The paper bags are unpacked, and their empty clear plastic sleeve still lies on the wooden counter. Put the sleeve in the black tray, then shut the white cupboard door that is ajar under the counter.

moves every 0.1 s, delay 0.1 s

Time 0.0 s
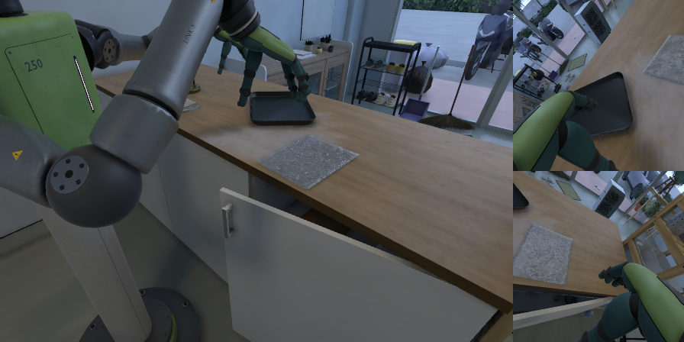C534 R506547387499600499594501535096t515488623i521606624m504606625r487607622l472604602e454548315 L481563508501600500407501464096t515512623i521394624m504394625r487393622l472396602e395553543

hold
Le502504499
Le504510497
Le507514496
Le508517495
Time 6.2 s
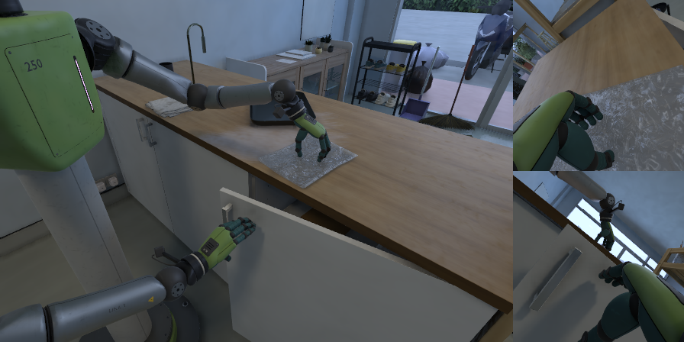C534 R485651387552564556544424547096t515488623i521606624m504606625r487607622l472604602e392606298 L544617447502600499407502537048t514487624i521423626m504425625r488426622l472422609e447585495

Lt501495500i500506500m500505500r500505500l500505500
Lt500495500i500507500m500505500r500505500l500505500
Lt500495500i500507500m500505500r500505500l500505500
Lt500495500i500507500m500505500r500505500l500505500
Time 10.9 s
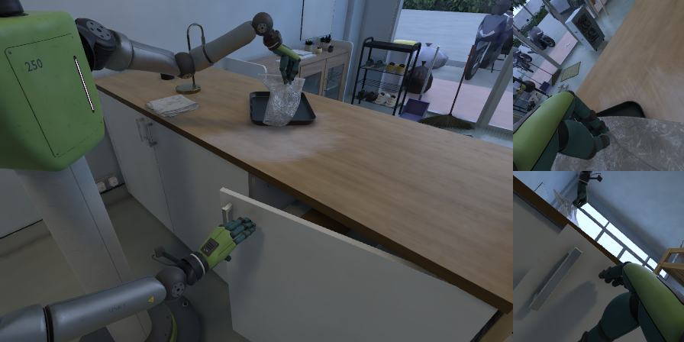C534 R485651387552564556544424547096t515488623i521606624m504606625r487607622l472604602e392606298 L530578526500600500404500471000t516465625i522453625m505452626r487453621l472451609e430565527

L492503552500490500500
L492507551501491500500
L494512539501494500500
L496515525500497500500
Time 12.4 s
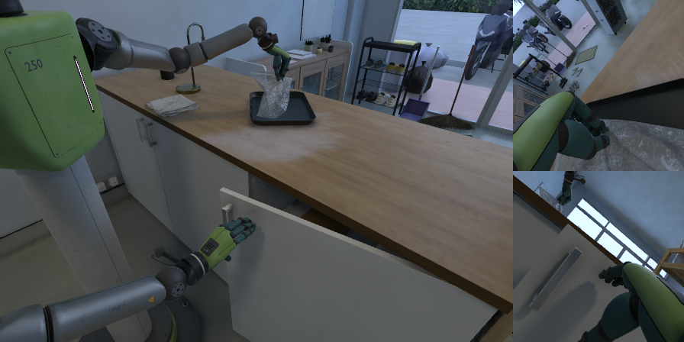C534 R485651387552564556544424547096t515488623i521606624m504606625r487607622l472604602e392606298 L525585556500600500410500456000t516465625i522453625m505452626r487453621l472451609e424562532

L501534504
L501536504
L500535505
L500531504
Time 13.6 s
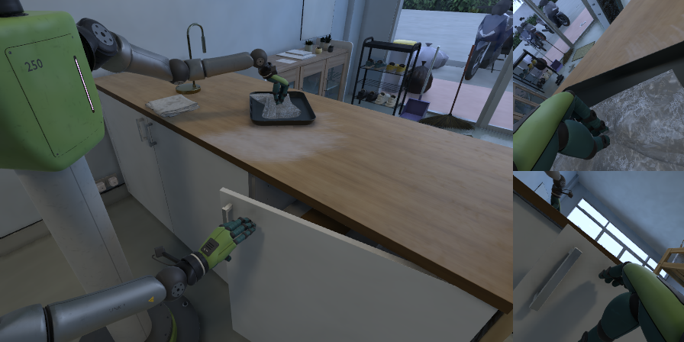C534 R485651387552564556544424547096t515488623i521606624m504606625r487607622l472604602e392606298 L526613559499600500410499456000t516465625i522453625m505452626r487453621l472451609e422571529

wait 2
Li498509496r500499500
Lt500488495i499500499m499498498r499493501l499494501
L500499500t499503499i500486502m499489499r499482502l498484501
Lt499511499i500478501m499479500r500481501l500479500
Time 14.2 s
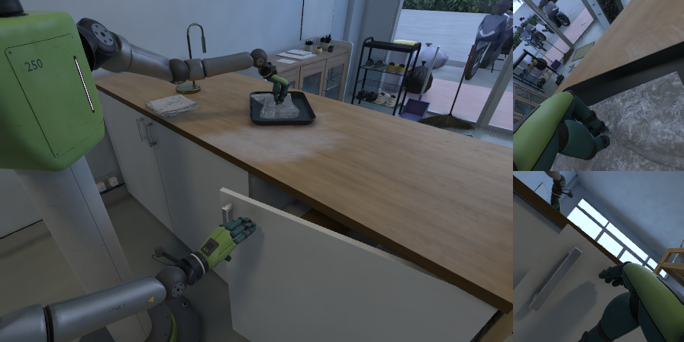C534 R485651387552564556544424547096t515488623i521606624m504606625r487607622l472604602e392606298 L526613559499600500410499456000t515465625i522452625m504450625r487449622l471447610e422571529

Lt500515500i499477499m500482500r501488499l501483499
Lt500510500i499486499m500487500r501491499
Li499495500m500495500l501496499
Lr500496500
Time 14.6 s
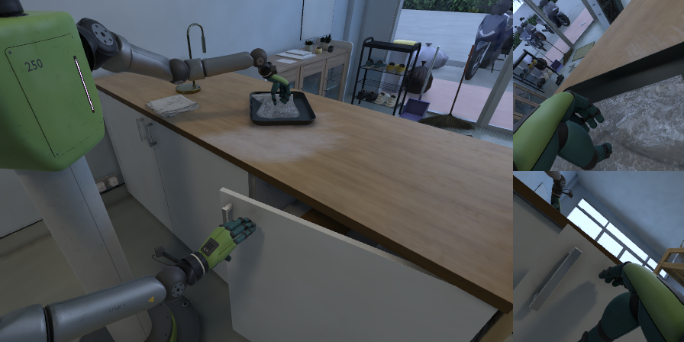C534 R485651387552564556544424547096t515488623i521606624m504606625r487607622l472604602e392606298 L526612559499600500410500456034t515477624i521428625m504429625r488431622l472427609e422571529

hold
L500499500
L500497500t500503500i500497500m500497500r500496500l500497500
L500493500t500509500i500491500m500491500r500491500l500491500e498494504
L499487499501500499500t500503500i500497500m500497500r500497500l500497500e496493506
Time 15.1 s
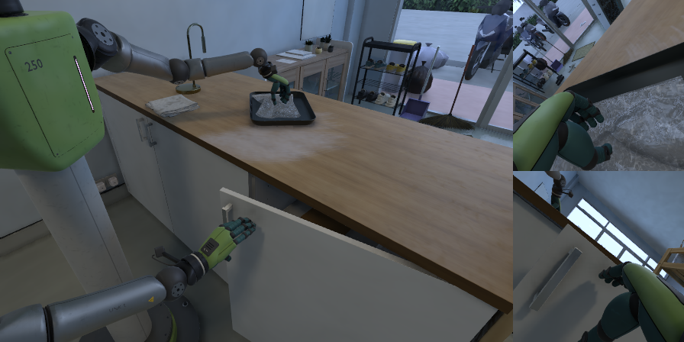C534 R485651387552564556544424547096t515488623i521606624m504606625r487607622l472604602e392606298 L526612559499600500410499456036t515479624i521428625m504428625r487427622l472425609e422571529

L495477497502500497500t500506500i500495500m500494500r500495500l500495500
L491468494503501495500t500502500i500498500m500498500r500498500l500498500
L486461490504500494500t500508500i500492500m500492500r500492500l500493500
L482458487505500493500t500502500i500498500m500498500r500498500l500498500
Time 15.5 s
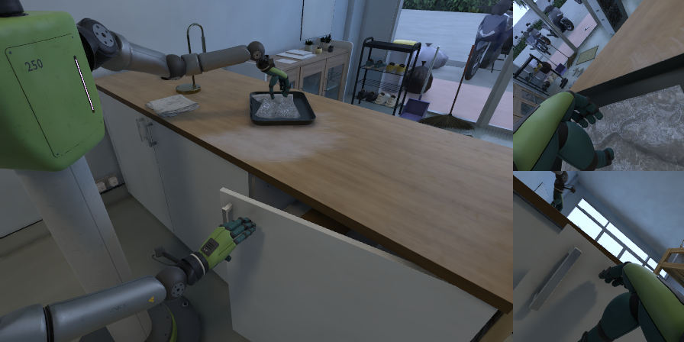C534 R485651387552564556544424547096t515488623i521606624m504606625r487607622l472604602e392606298 L524602558504600503410505456050t515485624i521421626m504420625r487420622l472418609e417567533

L477460484505500493500t500506500i500494500m500494500r500494500l500494500
L476463482504500494500t500510500i500490500m500491500r500490500l501492499e468476515
L479470483503501496500t500515500i500485500m500485500r500485500l500489497
L484479488502501497500t500517500i500485500m500484500r500486499l500488495
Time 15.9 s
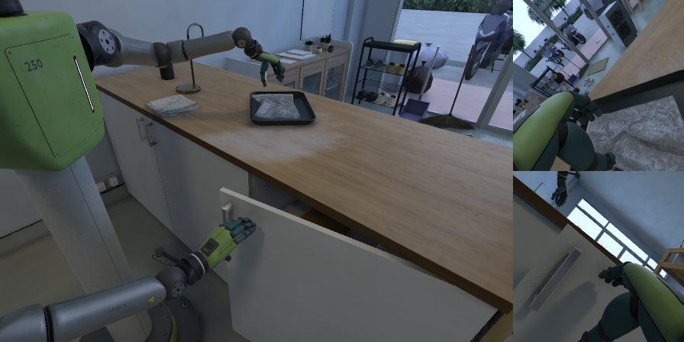C534 R485651387552564556544424547096t515488623i521606624m504606625r487607622l472604602e392606298 L515585552514598511412517456065t515493624i521413626m504413626r487412622l472410609e403558540

L491490494t500514499i500490500m500486500r500487499
Li500493499l500493496
L500500501r500495500
L500500501
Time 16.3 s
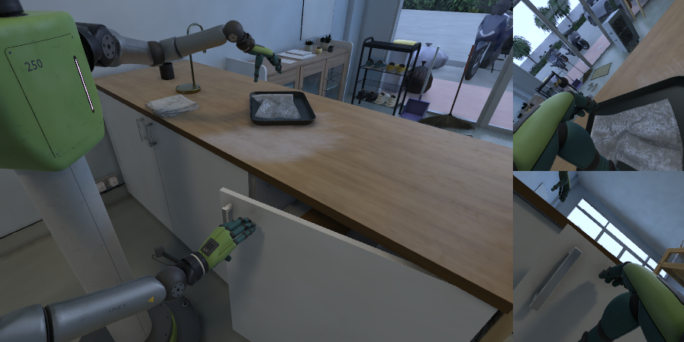C534 R485651387552564556544424547096t515488623i521606624m504606625r487607622l472604602e392606298 L511579548517598513412521458096t515511623i521397625m504395626r487395621l472399604e399558541

hold
hold
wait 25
R504500505
R507500510
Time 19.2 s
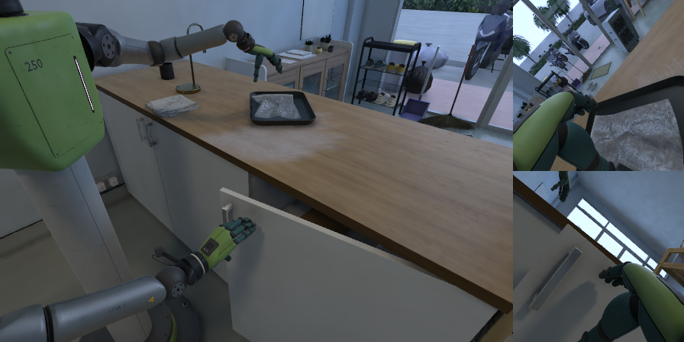C534 R485651387552564556544424547096t515488623i521606624m504606625r487607622l472604602e392606298 L511579549517598512412521457096t515512623i521395624m504394626r487393622l473399604e399558541

R507500512
R506501510
R505500508
R505500507
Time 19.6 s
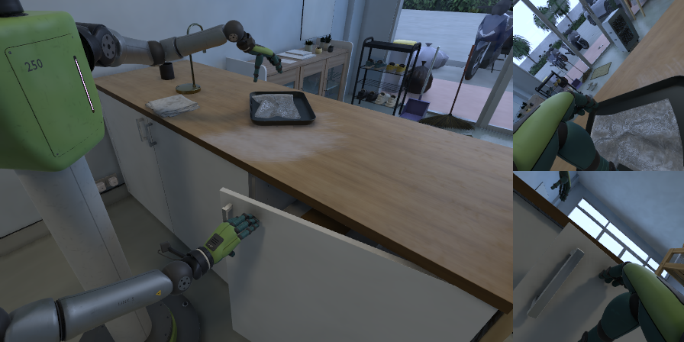C534 R487651391552564556544424547096t515488623i521606624m504606625r487607622l472604602e395607301 L511579548517598512412521457096t515512623i521395624m504394626r487393622l473399604e399557541

R506500509
R506500510
R507500512
R508500513
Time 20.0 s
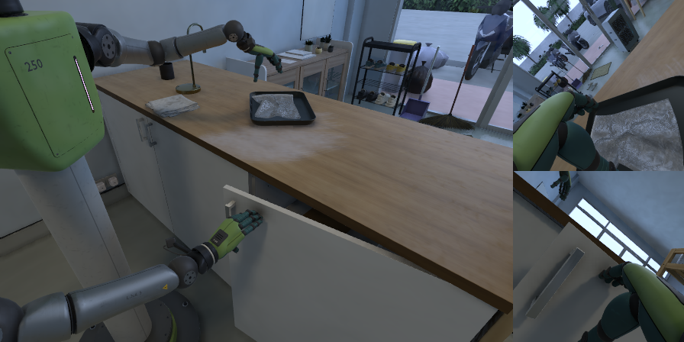C534 R490651395552564556544423547096t515488623i521606624m504606625r487607622l472604602e397608304 L511579549517598512412521457096t515512623i521395624m504394626r487393622l473399604e399557541

R510500515
R512500516500500500500
R512499518
R512500517
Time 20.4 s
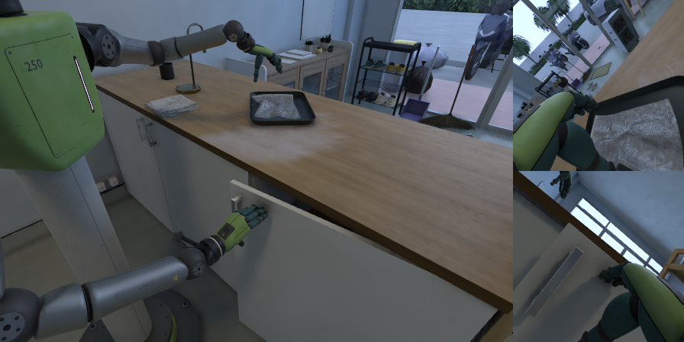C534 R494651401552564556544423547096t515488623i521606624m504606625r487607622l472604602e401609310 L511579548517598512412521457096t515512623i521395624m504394626r487393622l473399604e399557541

R513500516
R513500516
R511500515
R511499513
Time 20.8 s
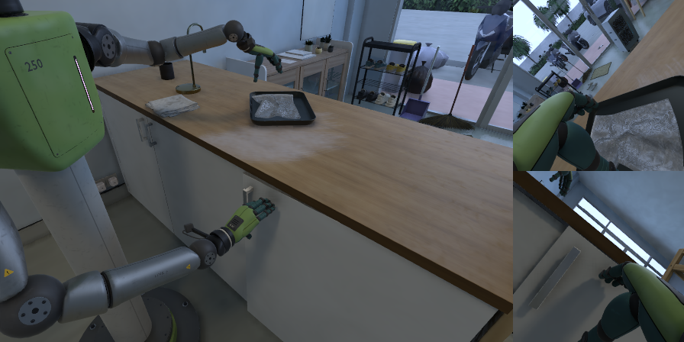C534 R500651408552564556544423547096t515488623i521606624m504606625r487607622l472604602e407610317 L511579548517598512412521457096t515512623i521395624m504394626r487393622l473399604e399557541

R510500511
R508500510
R507500508
R506500508
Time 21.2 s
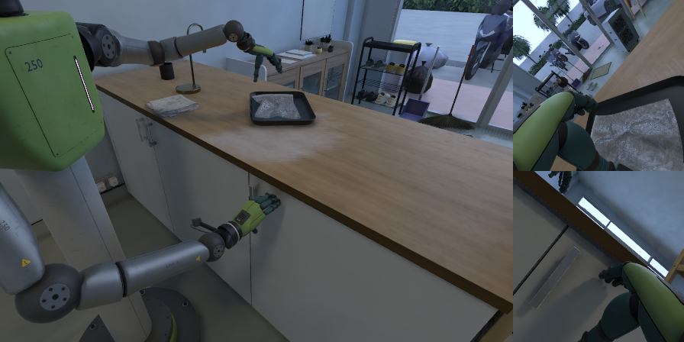C534 R504651413552564556544423547096t515488623i521606624m504606625r487607622l472604602e411610322 L511579549517598512412521457096t515512623i521395624m504394626r487393622l473399604e399557541

R506500506
R504500505
R503500503
Rm500503500
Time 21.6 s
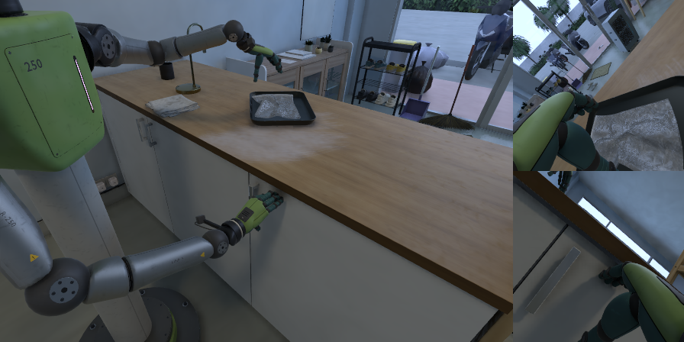C534 R506650416552564556543423547096t515488623i521605624m504604625r487607622l472604602e413610324 L511579548517598512412521458096t515512623i521395624m504394626r487393622l473399604e399557541

Rm500504500
hold
Ri500502499m499505500
Rm499506500
hold
Rm499507499
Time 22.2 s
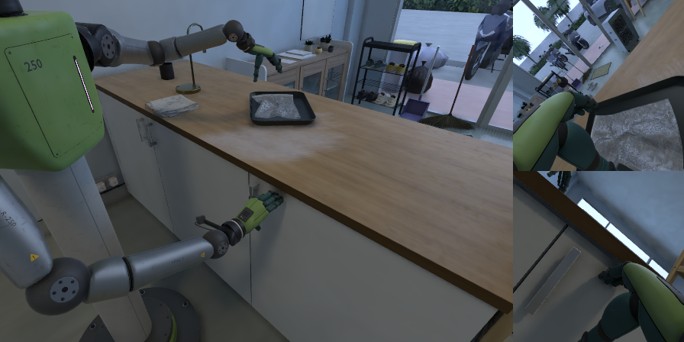C534 R506650416553563557543423546096t515488623i521603625m504603625r487607622l472604602e413610325 L511579548517598512412521457096t515512623i521395624m504394626r487393622l473399604e399558541

R498500498i500503499m499508499
R492498491
R484495482m500506499
R476493475m500499500
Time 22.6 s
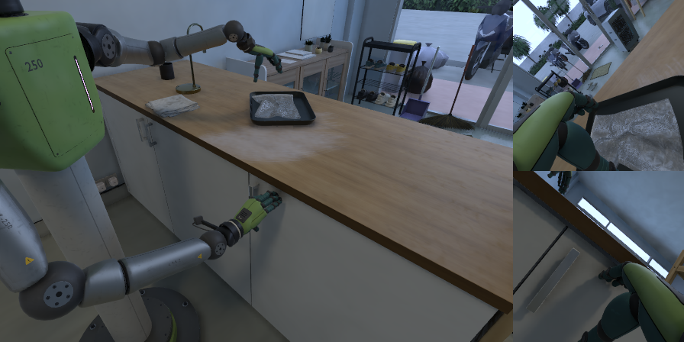C534 R504650413552564556543423547096t515488623i521605625m503611625r487607622l472604602e411610322 L511579549517598512412520457096t515512623i521395624m504394626r487393622l473399604e399558541

R473492472m501496501
R473493472
R477494476
R483495482m500499500
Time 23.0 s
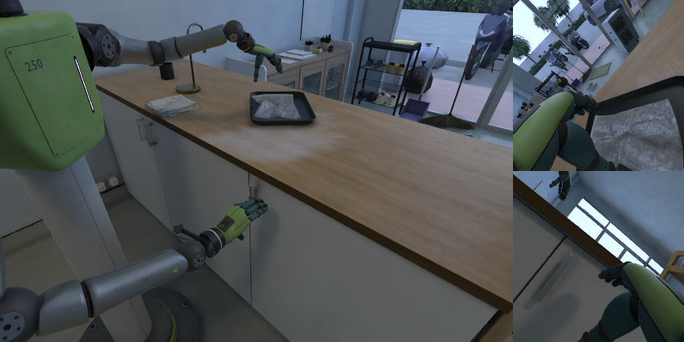C534 R492647402552564556544424547096t515488623i521605624m504607625r487607622l472604602e400610309 L511579548517598512412521458096t515512623i521395624m504394626r487393622l473399604e399557541

R489497489
R495499495
hold
hold
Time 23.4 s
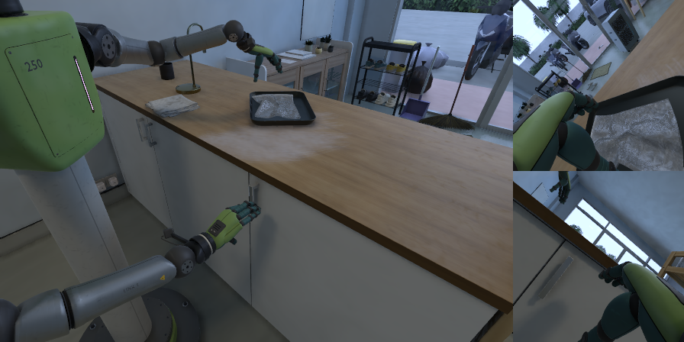C534 R488645398552564556544423547096t515488623i521605624m504607625r487607622l472604602e395608304 L511579549517598512412521457096t515512623i521395624m504394626r487393622l473399604e399558541

hold
hold
hold
hold
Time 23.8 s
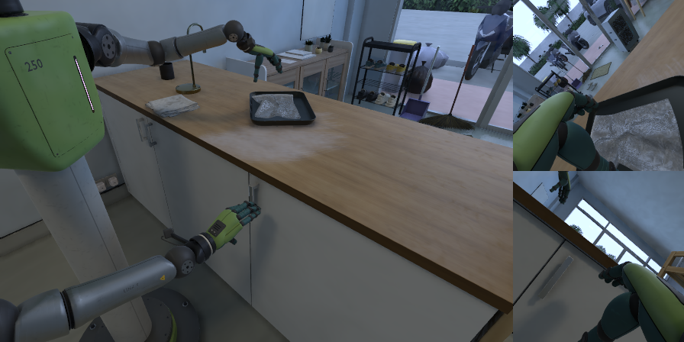C534 R488645398552564556544423547096t515488623i521605624m504607625r487607622l472604602e395608304 L511579548517598512412521457096t515512623i521395624m504394626r487393622l473399604e399558541

hold
hold
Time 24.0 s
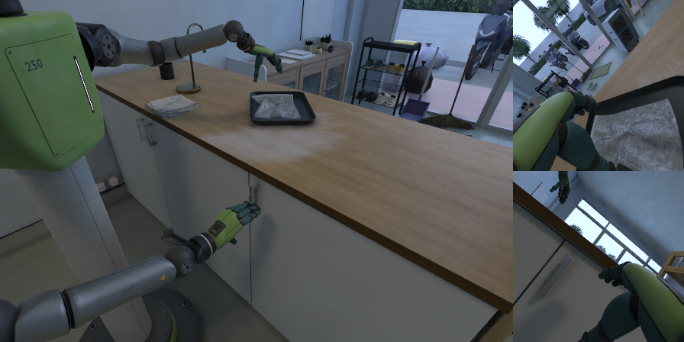C534 R488645398552564556544423547096t515488623i521605624m504607625r487607622l472604602e395608304 L511579548517598512412521457096t515512623i521395624m504394626r487393622l473399604e399557541

hold
hold
hold
hold
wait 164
done
